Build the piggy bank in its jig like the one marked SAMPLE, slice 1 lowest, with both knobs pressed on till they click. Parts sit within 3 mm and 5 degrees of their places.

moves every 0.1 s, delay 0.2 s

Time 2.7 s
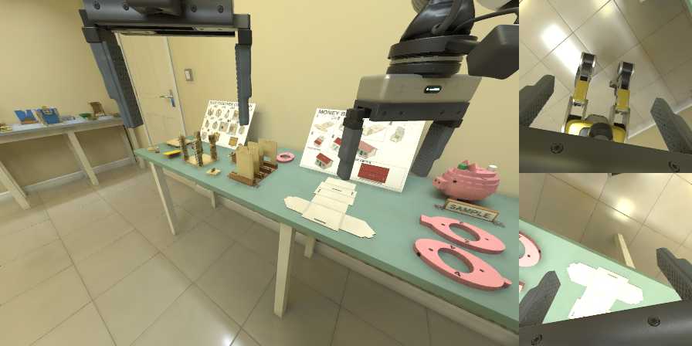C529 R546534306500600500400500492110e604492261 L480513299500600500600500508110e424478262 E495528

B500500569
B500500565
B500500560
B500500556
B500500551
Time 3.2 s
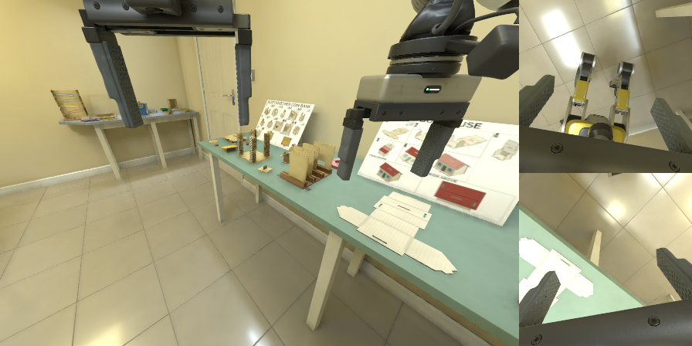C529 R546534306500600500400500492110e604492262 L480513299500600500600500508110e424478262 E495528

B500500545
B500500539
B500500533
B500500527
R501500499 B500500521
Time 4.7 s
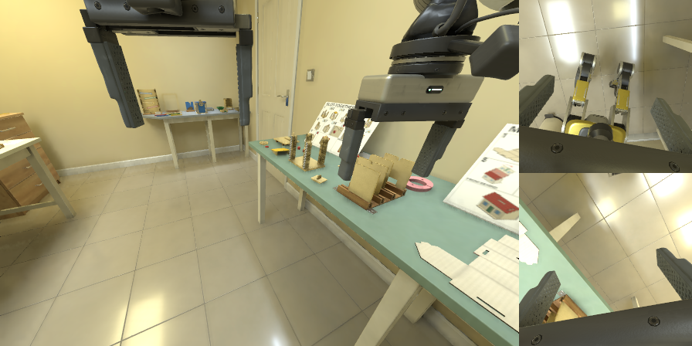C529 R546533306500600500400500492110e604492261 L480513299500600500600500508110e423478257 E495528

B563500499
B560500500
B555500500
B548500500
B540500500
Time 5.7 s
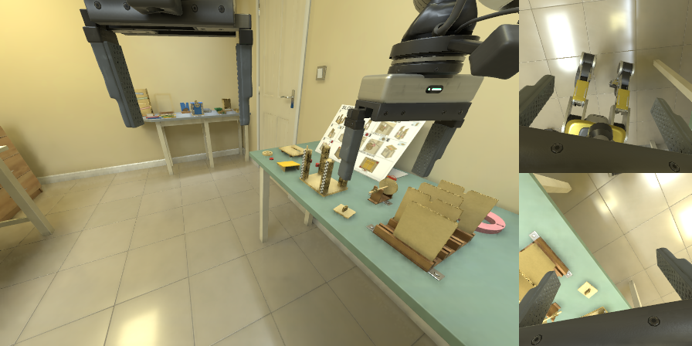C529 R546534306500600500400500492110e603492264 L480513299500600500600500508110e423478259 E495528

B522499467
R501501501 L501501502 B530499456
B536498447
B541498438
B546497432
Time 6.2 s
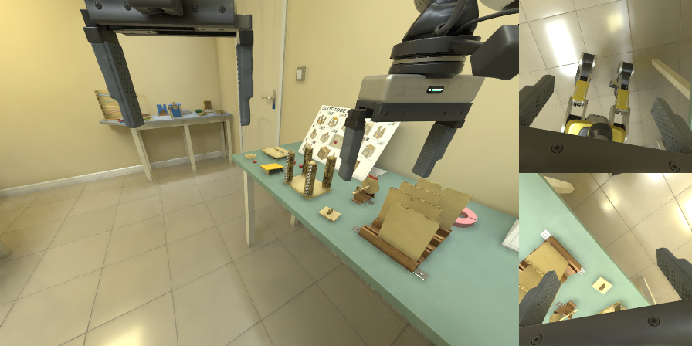C529 R546534306500600500400500492110e603492264 L481513299500600500600500508110e422478256 E495528

B549497428
B549497426
R501500500 B549497426
B547496428
B545497433
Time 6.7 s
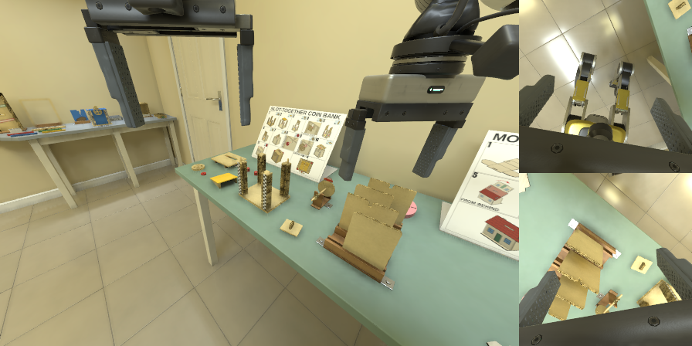C529 R546534306500600500400500492110e603492264 L481513299500600500600500508110e422478255 E495528

B540498439
B535498447
B528498457
B521499468
R499499499 B513500480
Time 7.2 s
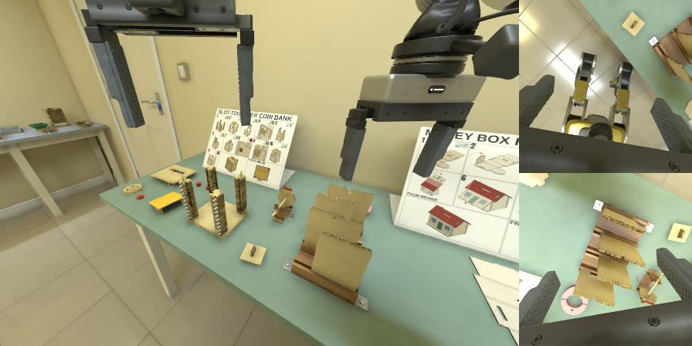C529 R547534306500600500400500492110e603492264 L481513299500600500600500508110e423478257 E495528

hold
R499500500 L499500499
hold
hold
hold
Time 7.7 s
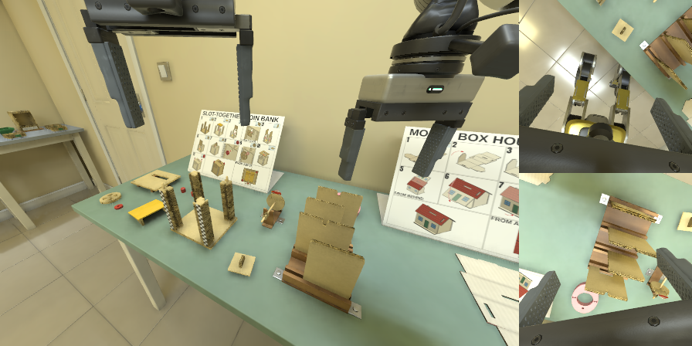C529 R546533306500600500400500492110e603492264 L480513299500600500600500508110e423478260 E495528

hold
R501492502500503500500
R502487506500509500493
R503495513500520500500e497500505
R505507520500531500493e498504509
R507514524500537500500e497502508
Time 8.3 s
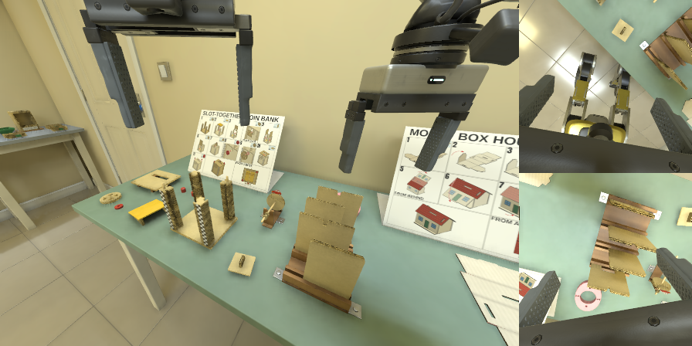C529 R547531307500600500400500498103e602491264 L480513299500600500600500508110e423478260 E495528

R507515524500539500493e496502508
R507515524500540500500e496503509
R507516525501540500494e498508512
R507515525501539500500
R508515525500539500493
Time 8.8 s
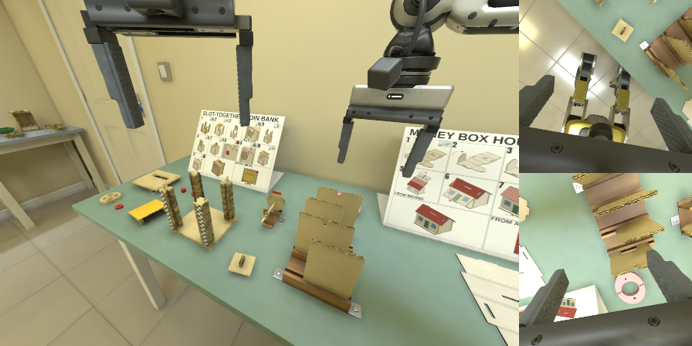C529 R550537320500600499422500562089e600493269 L480513299500600500600500508110e423478260 E495528

R507515525500540500500e495507513
R507515525501540500494e496509514
R507515524501539500500e496511514
R507515524500539500493e494509514
R507515525500540500500e493510515
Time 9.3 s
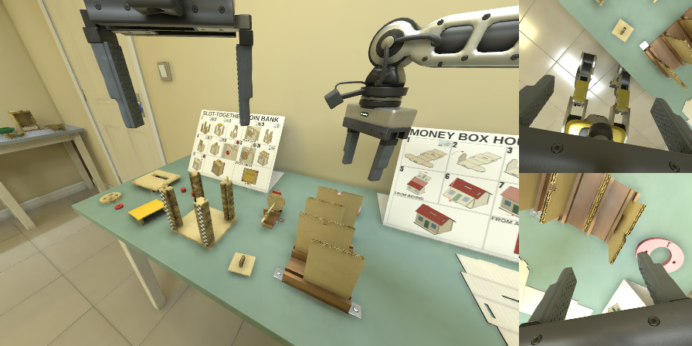C529 R554546334500600500487500599070e598497276 L480513299500600500600500508110e423478260 E495528

R507515525501540500494e493510515
R507515524501539500500e493511514
R507515524500539500493e491512515
R507515525500540500500
R507515525500540500493
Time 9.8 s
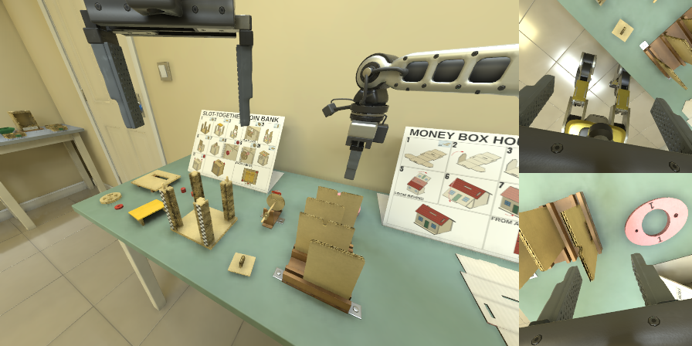C529 R558554347500600500559500581057e594503285 L481513299500600500600500508110e423478260 E495528

R507515524501539500500e489513515
R507516524501539500494e488515516
R507517525500539500500
R506518524500538500496
R506525521500534499500
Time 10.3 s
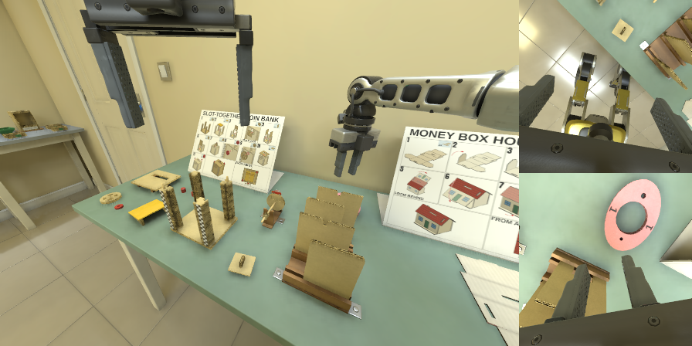C529 R562563361500600500598500518037e587510293 L481513299500600500600500508110e423478260 E495528

R505530517500527499500e489523511
R503529510501515500500
R501524503501506500500
R500513500
hold
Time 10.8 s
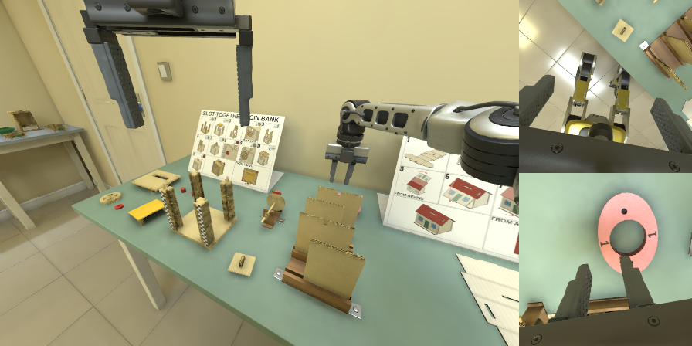C529 R565577371500600500593500463033e580520300 L480513299500600500600500508110e423478260 E495528

hold
R500500500
R500502500
R500511500
R501521500
R501528500
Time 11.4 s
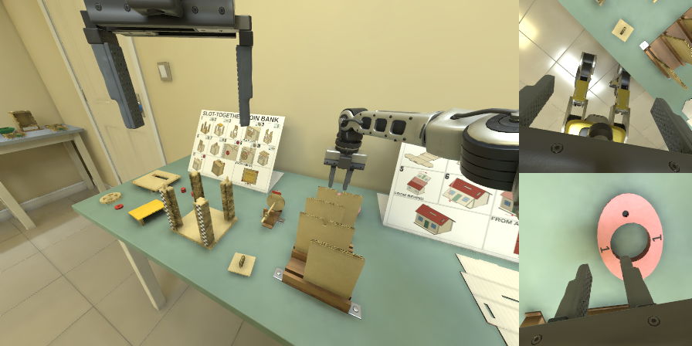C529 R565580371500600500592500462033e581521301 L480513299500600500600500508110e423478260 E495528

R500532501
R499527501
R499519500
R500509500
hold
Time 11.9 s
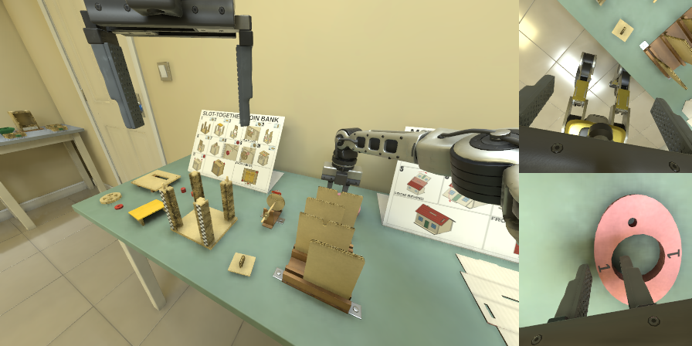C529 R565595371500600500592500462033e581528302 L480513299500600500600500508110e423478260 E495528

hold
R500500500500500500481
hold
hold
hold
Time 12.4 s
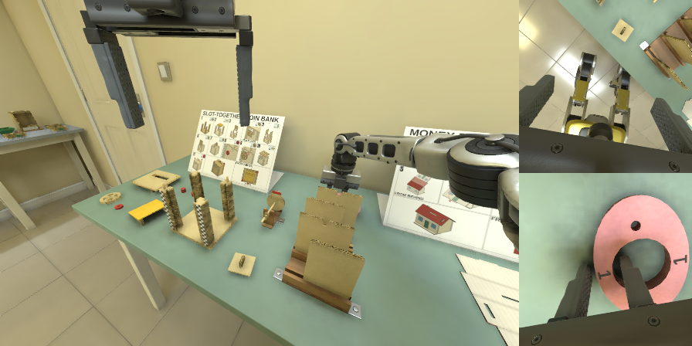C529 R565597371500600500592500462032e581529302 L480513299500600500600500508110e423478260 E495528

hold
R500500500500500500495
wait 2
R500489500500500500492
R500477500
R500466499
R500460499
R499457497
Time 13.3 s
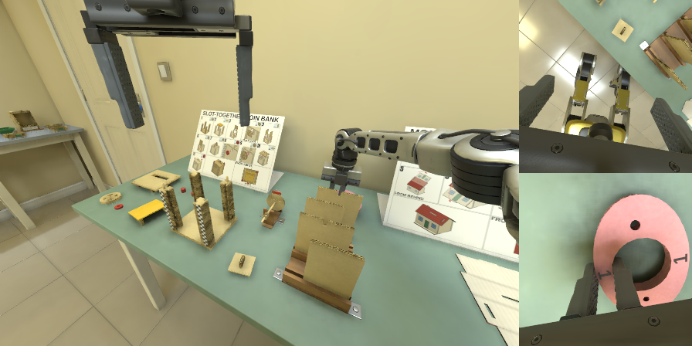C529 R565592371500600500592500462018e581527302 L480513299500600500600500508110e423478260 E495528

R497457493
R494458485
R492462475
R489469464e523473477
R486476456
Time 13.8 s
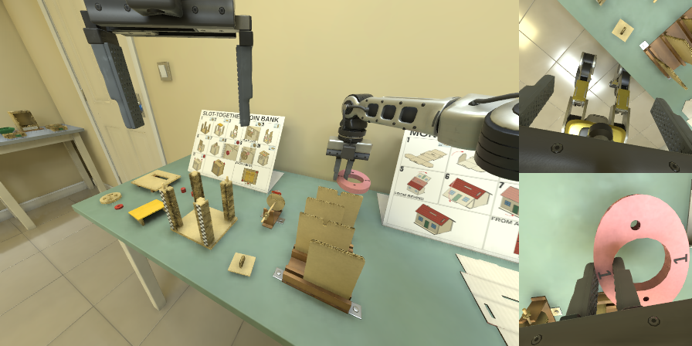C529 R564569368500600500593500462018e583516298 L480513299500600500600500508110e423478260 E495528

R484482451
R483485450
R482486449
R482486449
R483487450e513490478
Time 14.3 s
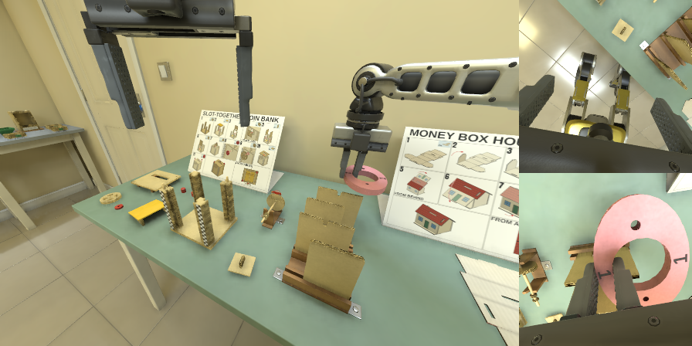C529 R556556344500600501593500462018e597504284 L480513299500600500600500508110e423478260 E495528

R485490454e510491481
R489501468e507497489
R494512483
R497511494
hold
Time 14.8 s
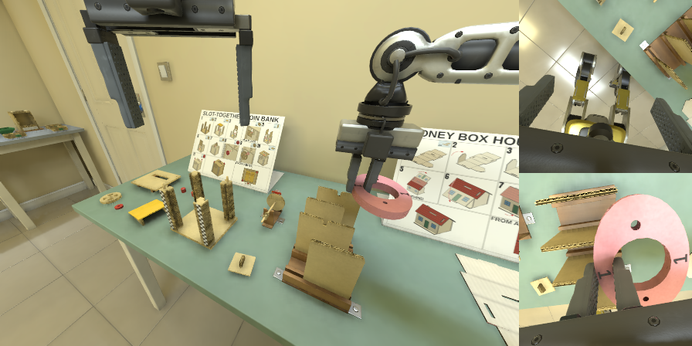C529 R548551319500600501593500462018e603500274 L480513299500600500600500508110e423478260 E495528

R500500500
hold
hold
B499500497
B498500493
B498500487
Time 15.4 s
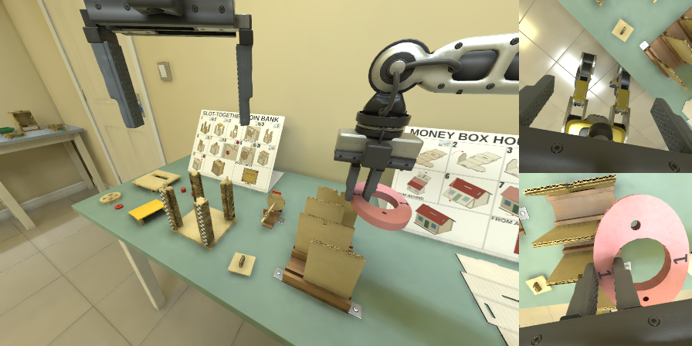C529 R547553318500600500593500462018e604501274 L480513299500600500600500508110e423478260 E495528

B497500481
B496500476
B495500471
B494500465
R501500500 L501500500 B493500460
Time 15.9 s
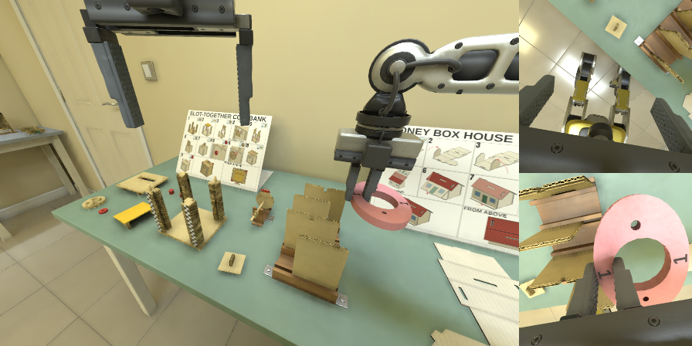C529 R547553318500600500593500462018e603501275 L480513299500600500600500508110e422478259 E495528

R501500499 B492500456
B491501452
B490501447
B490501442
B490500439
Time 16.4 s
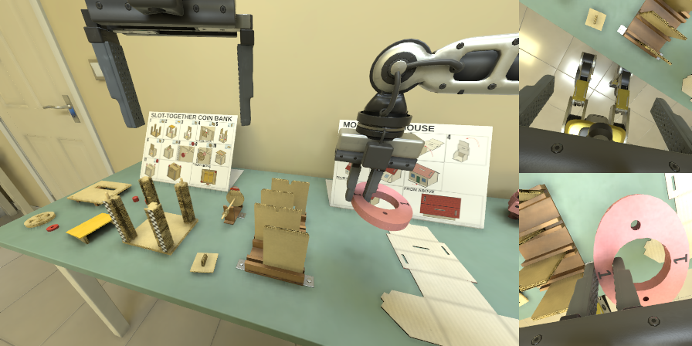C529 R547553318500600500592500462018e603501276 L481513299500600500600500508110e422478259 E495528

B489500436
B488501432
B487501428
L500500500 B487501426
R501500500 B487501424
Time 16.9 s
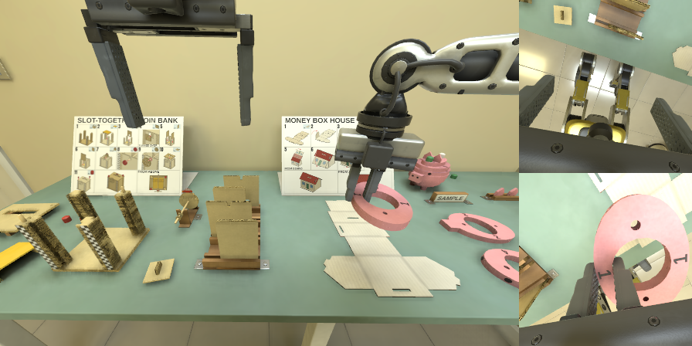C529 R547553318500600500592500462018e603501277 L481513299500600500600500508110e422478259 E495528

B487501422
B486501420
B485501418
B485501417
B486501417
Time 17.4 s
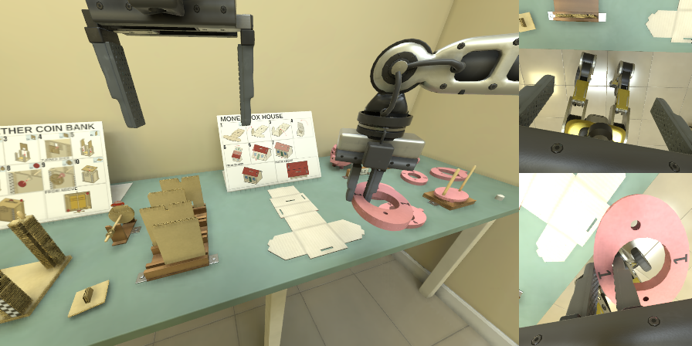C529 R548554318500600500592500462018e602501277 L481513299500600500600500508110e422478258 E495528

B486501416
B485501416
B485501417
B486501418
B486502418
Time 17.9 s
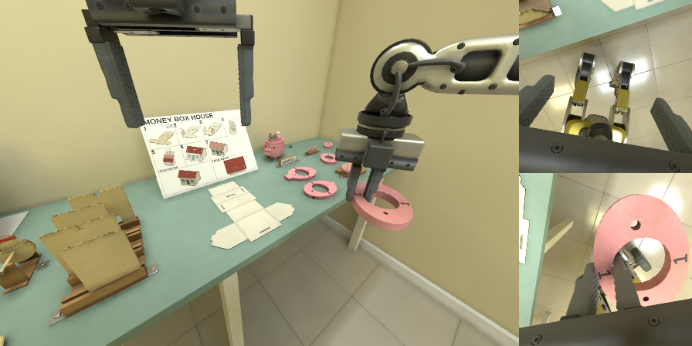C529 R548554318500600500593500462018e602501277 L481513299500600500600500508110e422478258 E495528

B486501420
B486501422
B487501424
B487501426
B488501429
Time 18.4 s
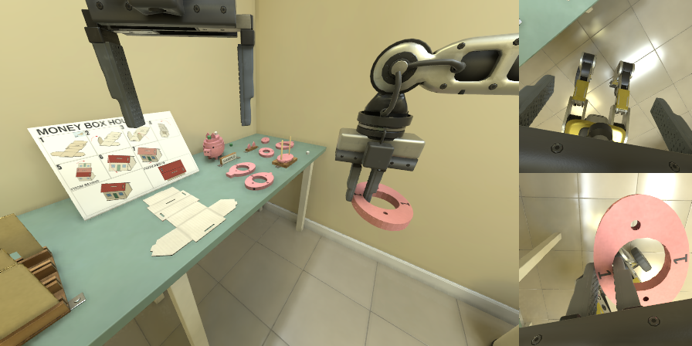C529 R547554318500600500593500462018e603501277 L481513299500600500600500508110e422478258 E495528

B488501432
B489501436
B489500439
B490500443
B491500447
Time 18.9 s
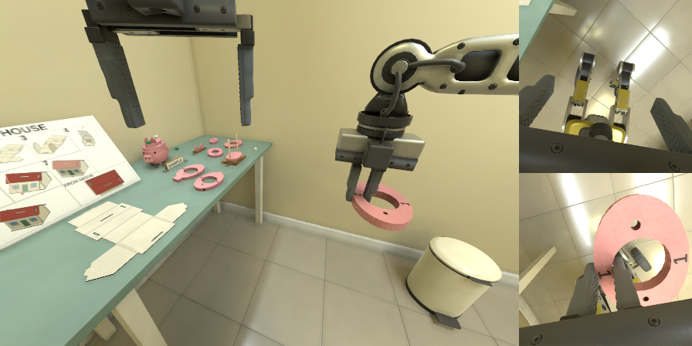C529 R548553318500600500593500462018e603501276 L481513299500600500600500508110e422478259 E495528

R499500500 B492501452
B492501456
B493500461
B494500466
B495500471
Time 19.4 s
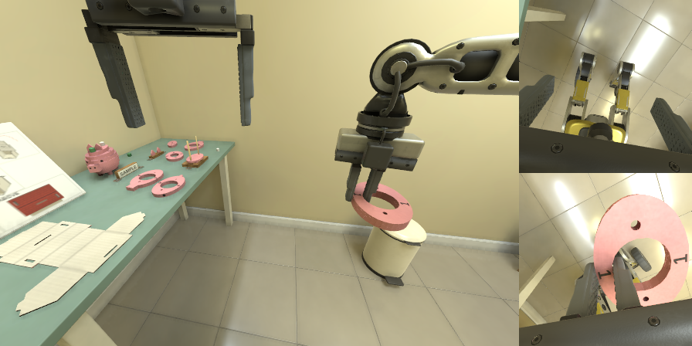C529 R547553318500600500593500462018e603501275 L481513299500600500600500508110e423478259 E495528

L499500500 B496500476
B497500482
R499500501 L499500500 B498500487
B499500493
hold
